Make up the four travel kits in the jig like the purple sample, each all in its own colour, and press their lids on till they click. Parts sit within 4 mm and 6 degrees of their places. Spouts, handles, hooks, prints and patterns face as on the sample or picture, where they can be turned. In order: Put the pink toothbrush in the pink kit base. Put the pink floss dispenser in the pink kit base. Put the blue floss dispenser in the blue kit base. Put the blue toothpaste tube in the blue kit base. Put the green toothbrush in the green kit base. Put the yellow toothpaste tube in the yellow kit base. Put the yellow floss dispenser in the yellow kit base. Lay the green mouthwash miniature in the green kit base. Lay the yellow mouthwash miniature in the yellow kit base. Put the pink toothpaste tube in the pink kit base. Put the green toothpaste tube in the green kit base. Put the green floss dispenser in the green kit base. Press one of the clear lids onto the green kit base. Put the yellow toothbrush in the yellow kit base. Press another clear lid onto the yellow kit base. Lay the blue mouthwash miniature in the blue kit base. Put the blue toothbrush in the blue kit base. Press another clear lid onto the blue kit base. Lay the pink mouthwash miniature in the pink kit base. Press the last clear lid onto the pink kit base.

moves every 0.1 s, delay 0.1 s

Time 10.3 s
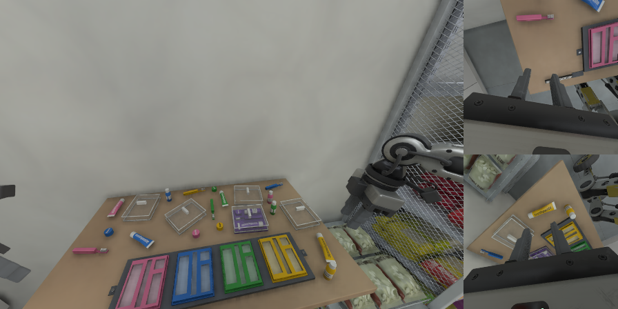C528 R577587322483598505473500404036e624535257 L391587292505598517596500473036e368536214 E491528

E550590
E555599
E549587
E532557
hold
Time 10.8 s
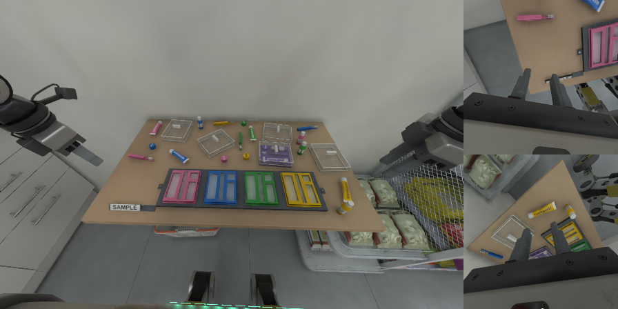C555 R599577303485598509449500414036e628524229 L411577321509598515586500449036e369526251 E506554

hold
hold
hold
hold
hold
L501500506500503501500
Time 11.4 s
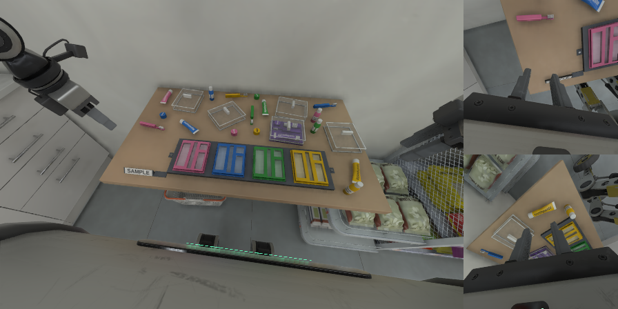C557 R600576302485598509448500415036e627523227 L413576324509598515585500447036e370525255 E507556

L503500515500509502500
R500500500 L505502526499519504500e508483528
L507504536499528506488
L509510541498537507500
L508514542498543507500
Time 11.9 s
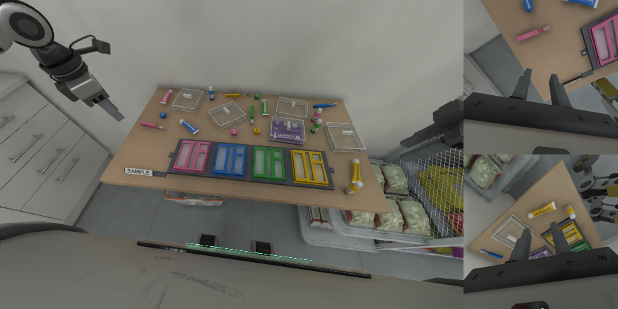C557 R600576301485598509448500415036e627523227 L416579341505600508550504414024e376516272 E507556

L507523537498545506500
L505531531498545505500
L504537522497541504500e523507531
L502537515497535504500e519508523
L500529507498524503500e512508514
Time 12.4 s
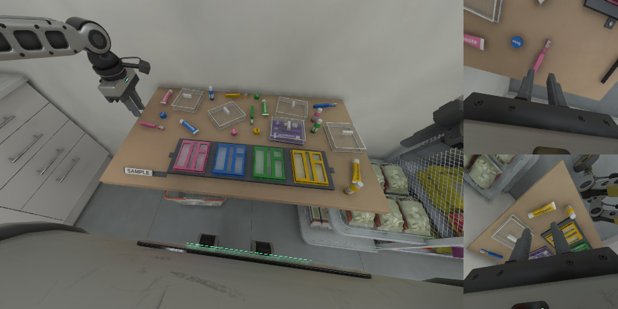C557 R600576301485598509448500415036e627523227 L419594353501600501484501401024e389517291 E507556

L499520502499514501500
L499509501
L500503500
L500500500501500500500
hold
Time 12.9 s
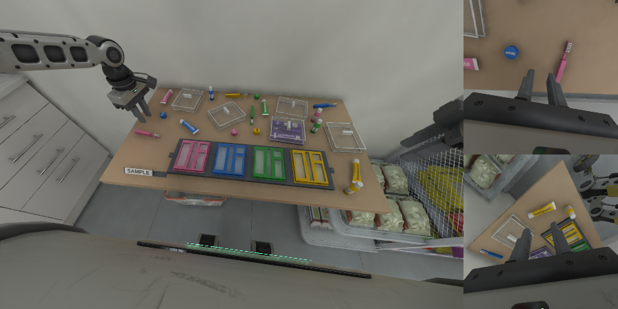C557 R600576301485598509448500415036e627523227 L419600354500600500472500404024e390519292 E507556

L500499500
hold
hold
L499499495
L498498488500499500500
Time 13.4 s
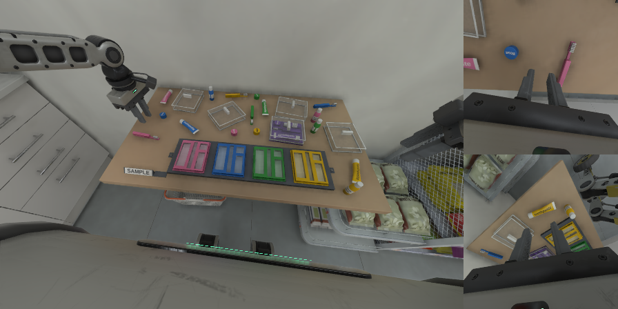C557 R600576301485598509448500415036e627523227 L419599352500600500472500404024e390519292 E507556

L496498478500497500500e484503483
L495499472500496500500e481506479
L495501476500497500500
L497503484500498500500
L499502492
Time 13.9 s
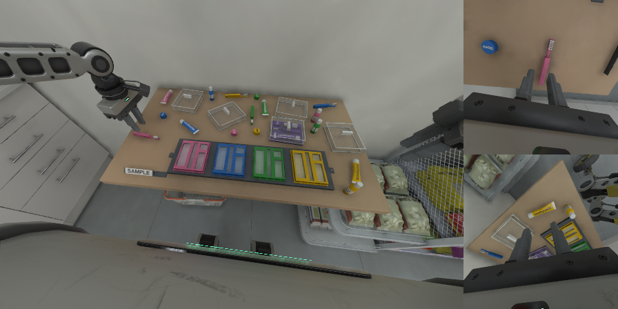C557 R600576301485598509448500415036e627523227 L417600341500600501477501403024e382521283 E507556

hold
L500500500
hold
L500502500
L499507500
L499512500
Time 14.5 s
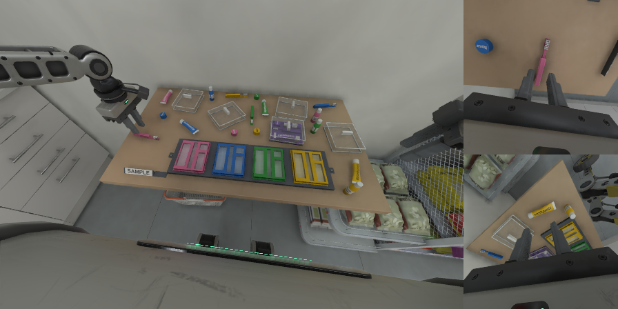C557 R600576301485598509448500415036e627523227 L416601341500600500477500403024e382521283 E507556

L500515500
L500515500
L500512500
L500507500
L500503500
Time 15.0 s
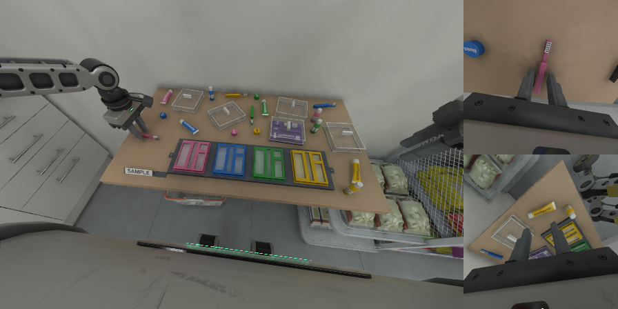C557 R600576301485598509448500415036e627523227 L416607341500600500477500403024e383524284 E507556

hold
hold
L500500500500500500485
hold
hold
hold
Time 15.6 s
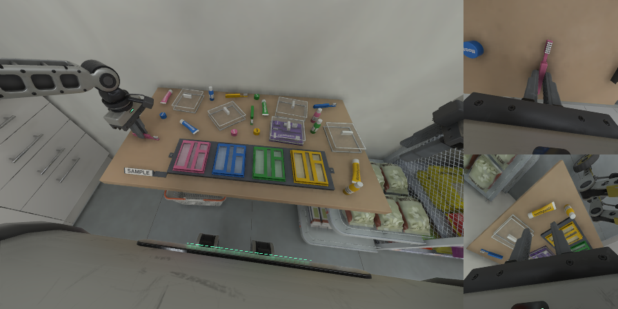C557 R600576301485598509448500415036e627523227 L416607341500600500477500403010e383524284 E507556

hold
L500500500500500500497
L500500500500500500506
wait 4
L500494500
L502487499500497500500
L510480495500488500500
L520476489499477501500e501489500
L532480484500467500500e503488502
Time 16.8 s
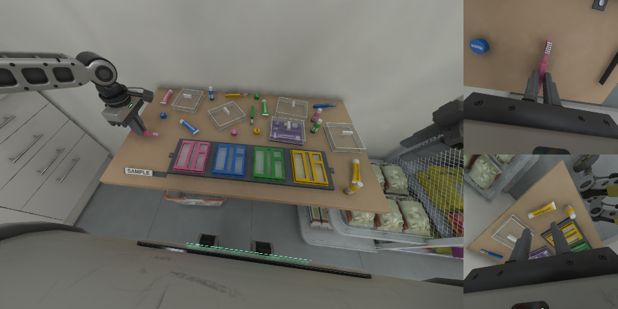C557 R600576301485598509448500415036e628523227 L422598338500600500501500400010e382521283 E507556

L540488480500460500500
L542495478500457500500
L541497479500457500500
L540500479500456499500
L540500479500456499500e516495517
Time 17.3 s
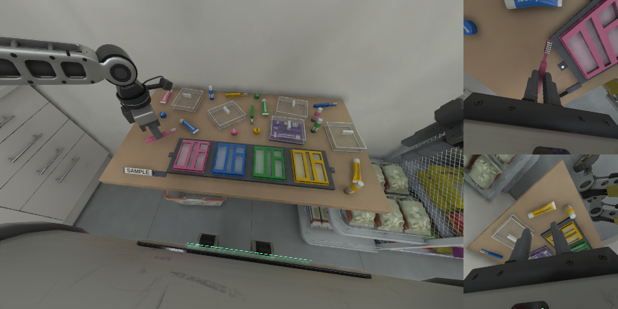C557 R600575302485598509448500415036e627523227 L444596327500600501571501429010e387517288 E507556

L541500478500456499500e521494520
L543501478500457500500e524494522
L540506480500463500500
L534510483500471499500
L520512489500482499500
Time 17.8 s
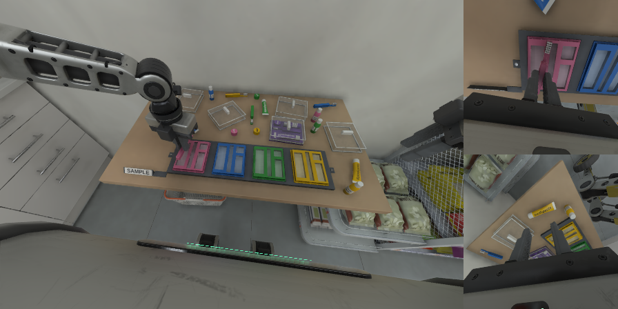C557 R600576301485598509448500415036e627523227 L463598317499600500598501483010e399516299 E507556

L507512496
L500508500
hold
hold
L500500500
hold
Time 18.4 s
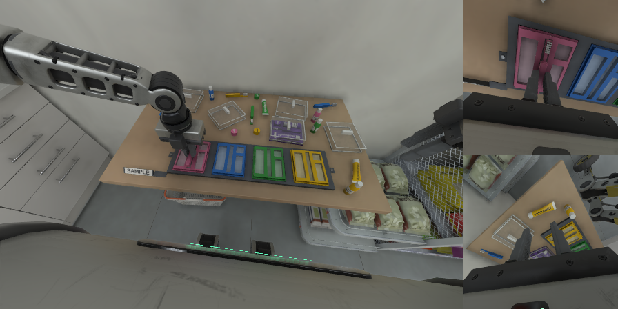C557 R600575301485598509448500415036e627523227 L465602316500600500599500489010e401518301 E507556

L500501500
L500503500
L500504500
L500505500
L500505500
L500505500
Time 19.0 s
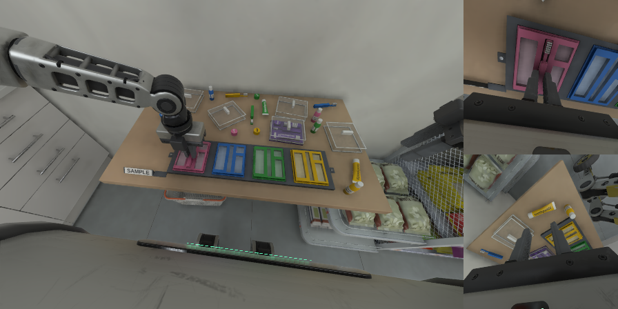C557 R600576301485598509448500415036e627523227 L465604316500600500599500489010e401519301 E507556

L500503500
hold
L500501499500499500500
hold
L500500500
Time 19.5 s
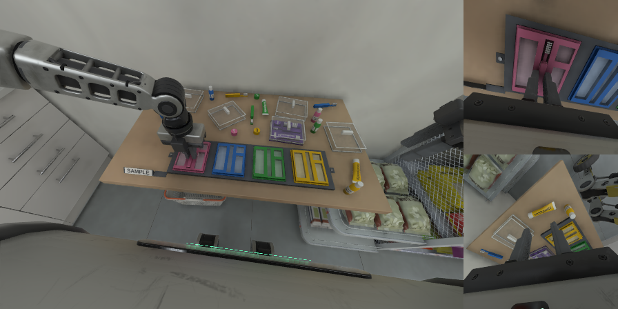C557 R600576301485598509448500415036e627523227 L465605316500600500599500490010e401520301 E507556

L500500500500500500510
L500500500500500500504
L500499500
L500494500
L501487502500501500500
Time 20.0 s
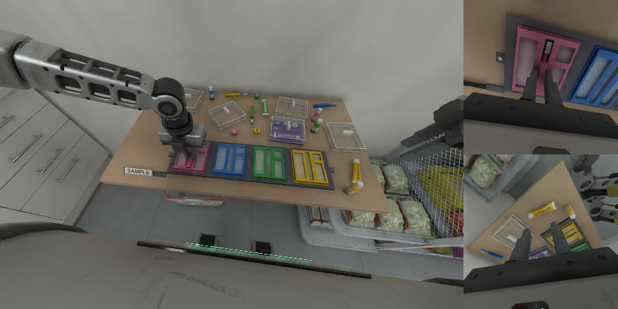C557 R600576301485598509448500415036e627523227 L465603316500600500599500490014e401519301 E507556

L510482508500502500500
L521481517500504500523
L534487528500507500500e533493518
L543495536500510500500e545498522
L548500539500511500500e552505522
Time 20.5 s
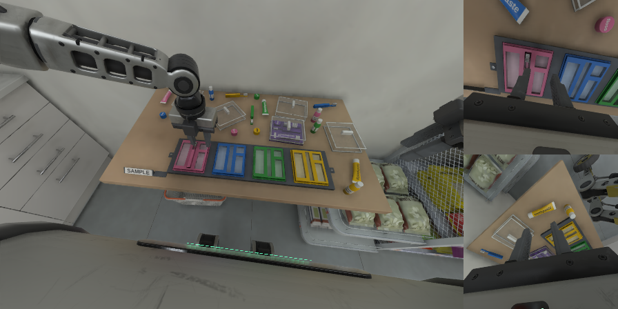C557 R600576301485598509448500415036e627523227 L478597327500600500598500480037e414516308 E507556

L547501538500511500500e550508517
L542501534500509500500
L535503529500507500500
L524506520500505499500
L513508511501503499500
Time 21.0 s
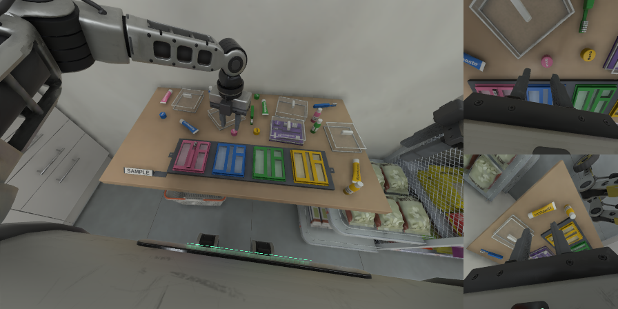C557 R600576301485598509448500415036e627523227 L498598343500600499594500465037e436522314 E507556

L505506504
hold
L499501501500500500500
hold
L500500500
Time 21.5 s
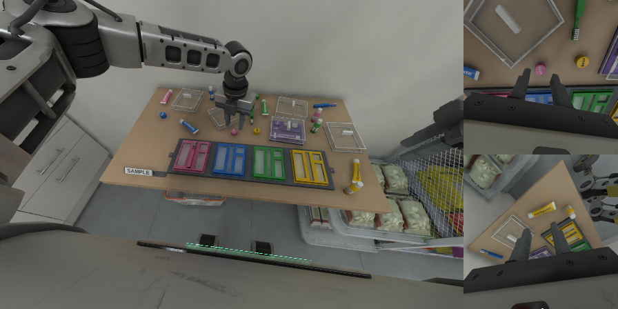C557 R600576301485598509448500415036e627523227 L499600345500600500593500464037e438523314 E507556

hold
hold
L500506500500501500500
L499513500
L499517500500501500500
L500515500
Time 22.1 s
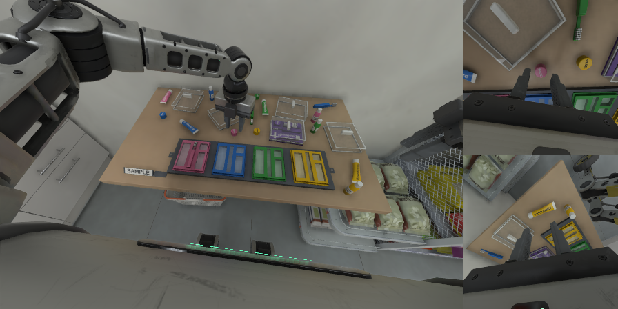C557 R600576301485598509448500415036e627523227 L499604345500600500593500463037e438526314 E507556

L500511499500501500500
L500507500
hold
hold
L500500500500500500484
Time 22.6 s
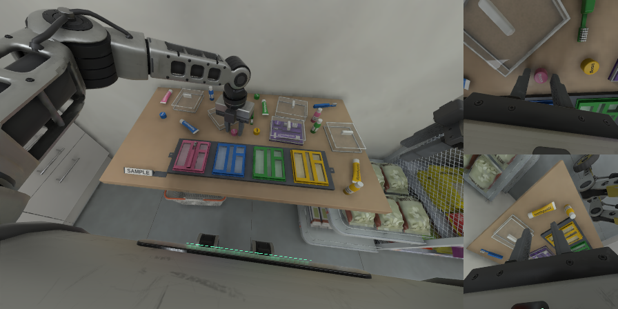C557 R600576301485598509448500415036e627523227 L499607345500600500593500462037e439528314 E507556

hold
hold
L500500500500500500497
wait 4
L500493500500498500500
Re500500499 L498485499500494500500e496488500
L490480493500482500500e485481498
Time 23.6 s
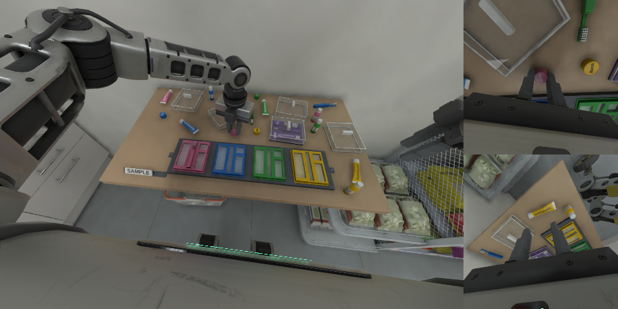C557 R600576301485598509448500415036e627523227 L499605344500600500593500464022e438526314 E507556

L480479486500469500500
L473484482500459500500
L470490480500454500500
L468496478500452500500e468487491
L468499478500452500500e468488489
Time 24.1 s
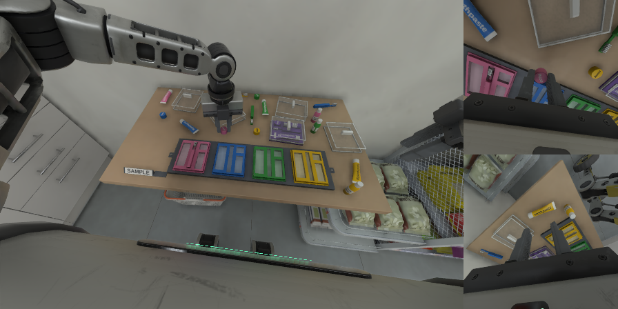C557 R600576301485598509448500415036e627523227 L487597336500600500596500529022e422517311 E507556

L468501478499456500500e469492488
L470504479499462500500
L480509486499475500500
L492513495500489500500
L498510499500497501500
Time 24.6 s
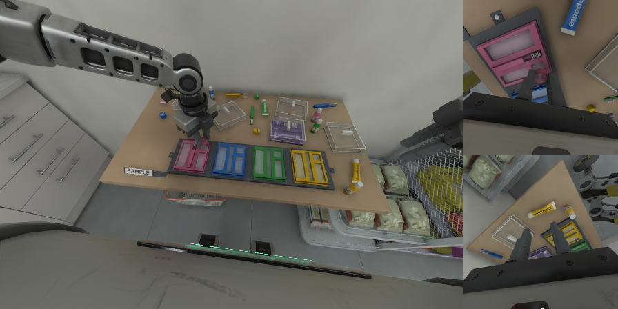C557 R600576301485598509448500415036e628523227 L474600327501600500560500580022e410516306 E507556

hold
hold
L500501500
L501503500
L501505500
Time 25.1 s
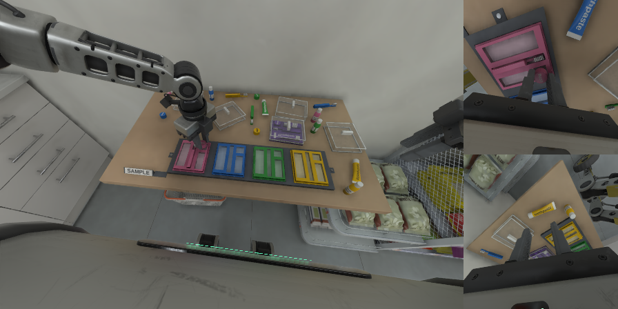C557 R600576301485598509448500415036e627523227 L473603326500600500559500581022e411517307 E507556

L500505500
L500506500
L500506500
hold
L500501500
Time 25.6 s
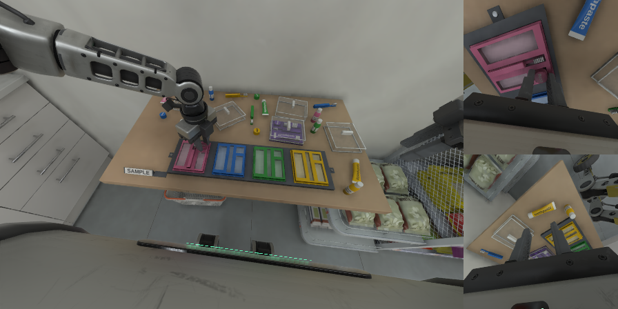C557 R600576301485598509448500415036e627523227 L473605326500600500559500581022e411519307 E507556

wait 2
L500500500499500500505
hold
L500500500500500500500
hold
L500497500
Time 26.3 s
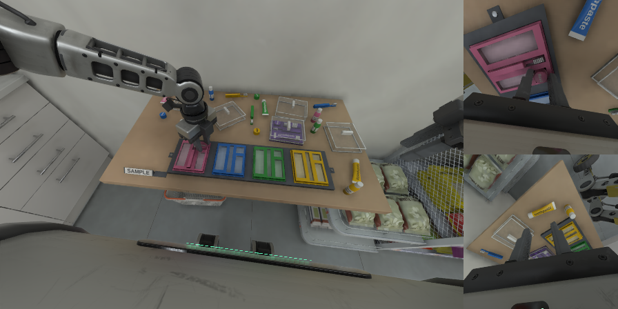C557 R600576301485598509448500415036e627523227 L473605326500600499559500581027e411519307 E507556

L500490500
L494483506
L484480515
L471483526500501500509e484491490
L461491535500502500500
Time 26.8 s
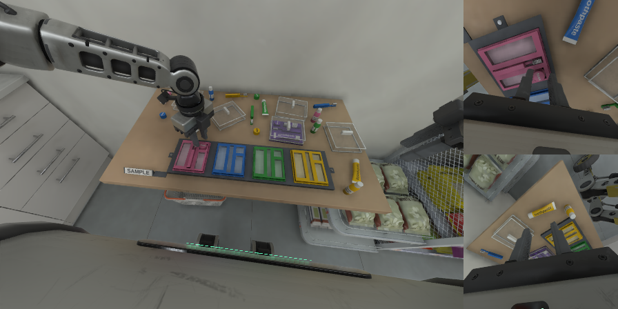C557 R600576301485598509448500415036e627523227 L469598331500600500559500581027e406515304 E507556

L455498541500502500500
L453501543500502500500
L453501543500502500500
L452500542500503501500
L455501540e502507502
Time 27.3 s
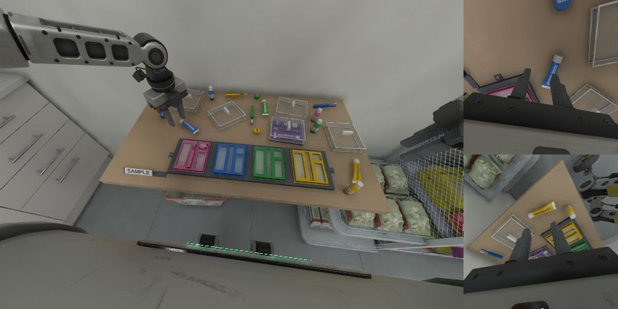C557 R600576301485598509448500415036e627523227 L442597355500600499563501578036e400519301 E507556

L460502536501502500500e506506505
L470505527
L482508517
L492507508
hold
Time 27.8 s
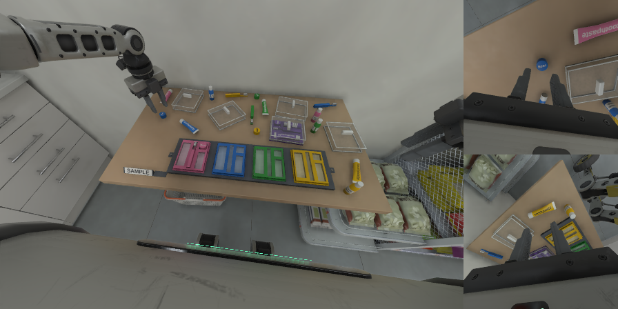C557 R600575301485598509448500415036e627523227 L428599367501600500564500577036e403523303 E507556

hold
L500500500
hold
L500504500
L500510500
L500515500500501500500
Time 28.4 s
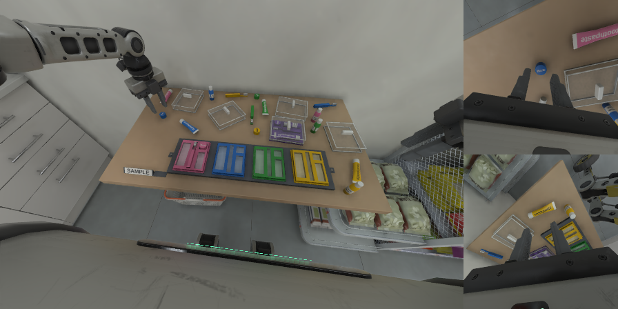C557 R600575301485598509448500415036e627523227 L428601367500600500564500577036e403524303 E507556

L500516500
L500513500
L500509500
L500505501
hold
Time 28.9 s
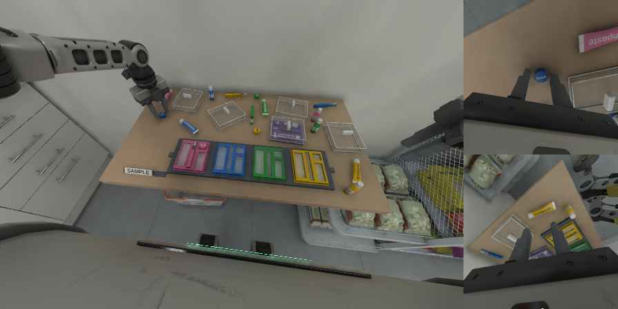C557 R600575301485598509448500415036e627523227 L428607367500600500565500576036e404527304 E507556

hold
L500500499500500500484
hold
L500500500
hold
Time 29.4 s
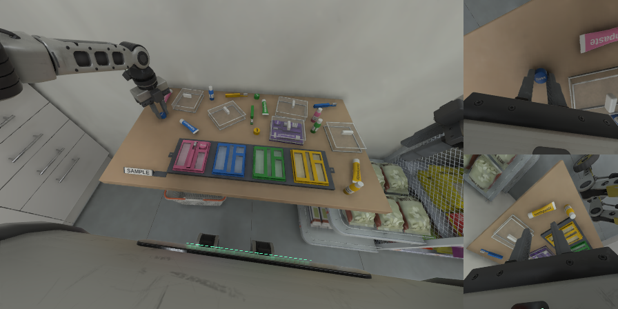C557 R600575301485598509448500415036e627523227 L428607367500600500565500576023e404527304 E507556

hold
hold
L500493500
L503485499500502500500
L514477492500509500500
L527475484500516500500e497481498
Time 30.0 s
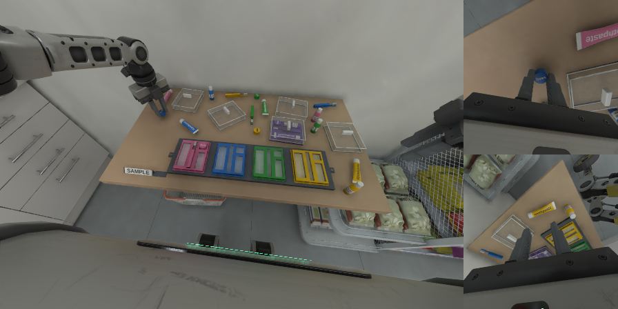C557 R600575301485598509448500415036e628523227 L432600365500600500571500570023e403524303 E507556

L541480476500522500500
L551489470500527500500
L555496468499531500500
L556499468499533500500e517494509
L557500467499535500500e522493511
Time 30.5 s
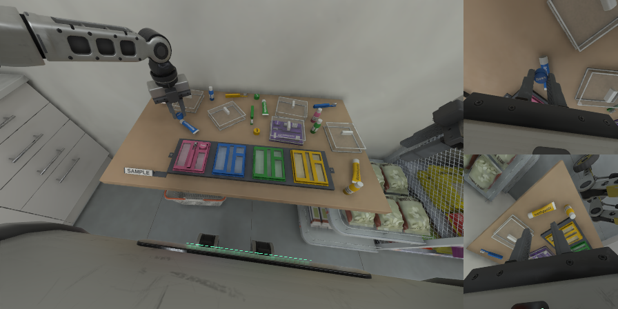C557 R600576301485598509448500415036e627523227 L459596349500600500597500524023e406518304 E507556

L557500467500536500500
L556500468500535500500
L556501468499534500500
L556500467499532499500e537500512
L555501468500529499500e539499510
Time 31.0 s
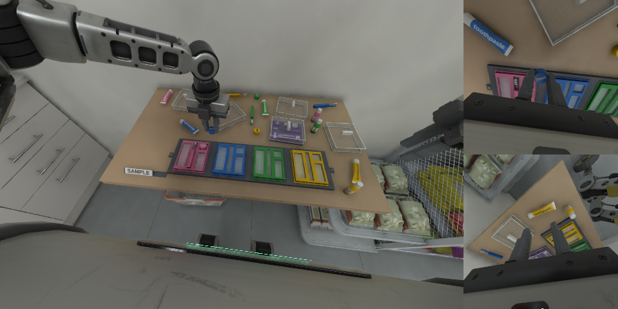C557 R600576301485598509448500415036e627523227 L487597333499600500594500467023e423518311 E507556

L550504471500524500500e539501508
L542508476500519500500
L525512486500511499500
L509514495500504499500
L501510499
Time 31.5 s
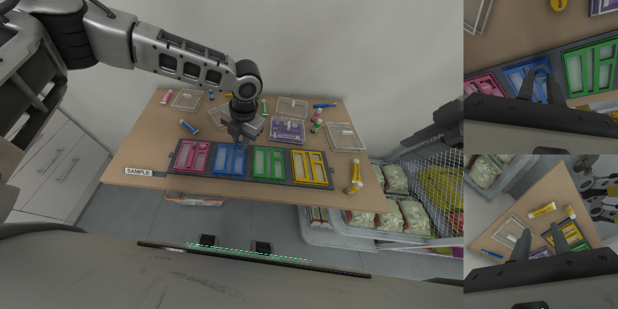C557 R600576301485598509448500415036e627523227 L504601323500600500581500441023e438521314 E507556

L500503500
hold
hold
L499501500499500500500
L499503500
L500504500
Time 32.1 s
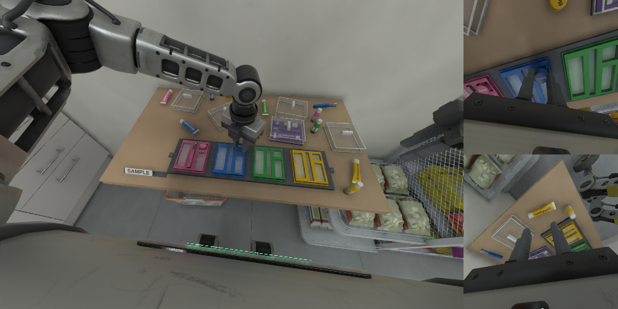C557 R600576301485598509448500415036e627523227 L504603323500600499581500441023e438522314 E507556

L500505500
L500505500
L500505501
L500504501
L500502500
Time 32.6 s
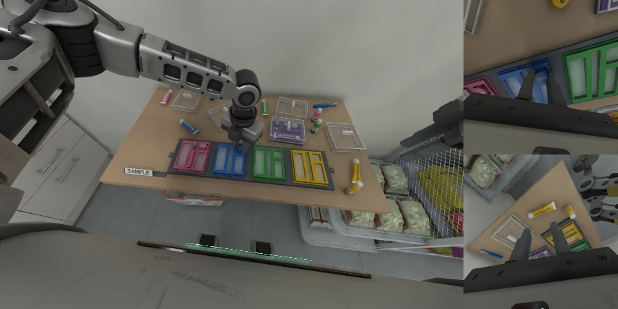C557 R600576301485598509448500415036e627523227 L504605323500600499581500441023e438523314 E507556

hold
hold
L500500500500500500505
hold
hold
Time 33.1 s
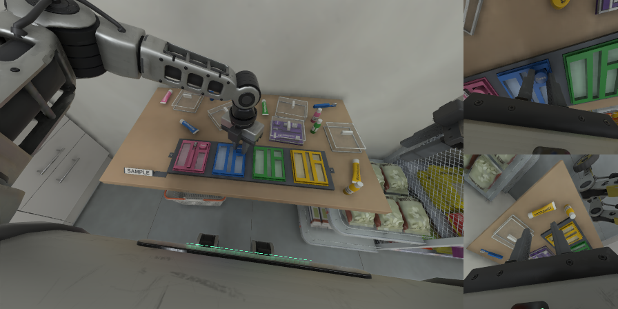C557 R600576301485598509448500415036e627523227 L504605323500600499581500441028e438523314 E507556

hold
L500497500
L500491500
L495485503500505500500
L486481509500512500500
L474483516500522500507
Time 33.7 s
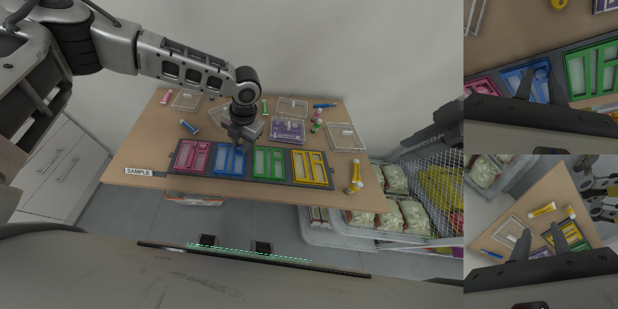C557 R600576301485598509448500415036e627523227 L501600325500600499576500435028e435520314 E507556

L463491523500533500500e467493494
L458497526500540500500e467497493
L458500526500542500500e468502492
L460501524500543500500e472504492
L461501524500543500500e476503492
